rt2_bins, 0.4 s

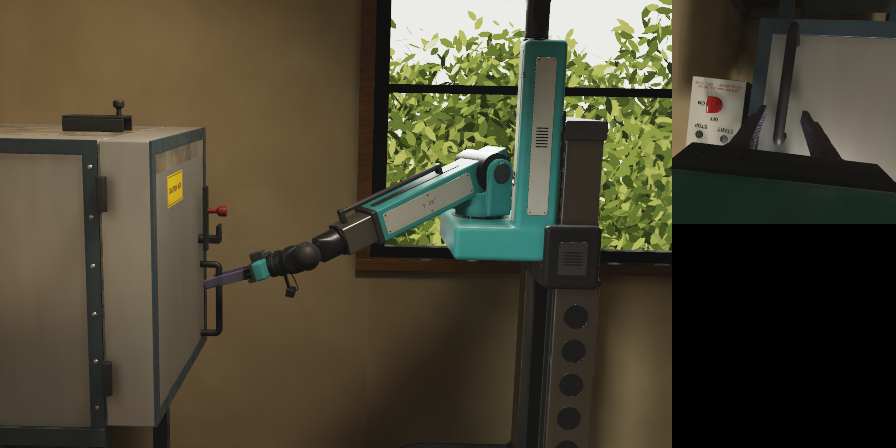R 787 213 916, 93 -20 -31, 20 98 0, 64. Camera 440 2307 1425, 1 -99 -16, -100 -1 2

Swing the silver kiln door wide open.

0 128 126 115 130 137 122 128
